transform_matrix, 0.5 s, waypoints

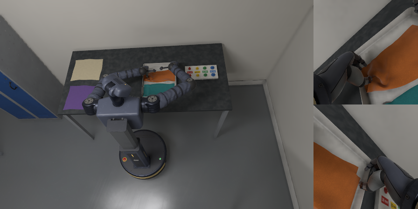R 624 -378 43, 5 -14 -99, 100 -1 5, 24, tips 15 19 124, 15 74 125, 7 43 74, -10 40 65, -21 39 59. L 584 -126 44, 0 0 -100, -100 1 0, 22, tips 15 -21 125, 15 -72 125, 6 -44 74, -10 -40 66, -21 -39 60. Base. Camera -626 -380 1734, 46 9 -88, 1 -100 -9
right matrix: 0.014 0.999 0.049 0.624 0.990 -0.007 -0.140 -0.378 -0.139 0.050 -0.989 0.043; gripper: 0.024; thumb: 0.015 0.019 0.124; index: 0.015 0.074 0.125; middle: 0.007 0.043 0.074; ring: -0.010 0.040 0.065; little: -0.021 0.039 0.059
left matrix: -0.015 -1.000 0.002 0.584 -1.000 0.015 -0.002 -0.126 0.002 -0.002 -1.000 0.044; gripper: 0.022; thumb: 0.015 -0.021 0.125; index: 0.015 -0.072 0.125; middle: 0.006 -0.044 0.074; ring: -0.010 -0.040 0.066; little: -0.021 -0.039 0.060
base: 0.000 0.000 0.000

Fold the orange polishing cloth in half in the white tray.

right matrix: 0.027 0.996 0.080 0.644 0.985 -0.013 -0.172 -0.379 -0.170 0.084 -0.982 0.026; gripper: 0.023; thumb: 0.015 0.020 0.125; index: 0.016 0.073 0.125; middle: 0.006 0.043 0.075; ring: -0.010 0.041 0.066; little: -0.021 0.040 0.060
left matrix: -0.015 -1.000 0.002 0.583 -1.000 0.015 -0.002 -0.125 0.002 -0.002 -1.000 0.029; middle: 0.006 -0.043 0.073
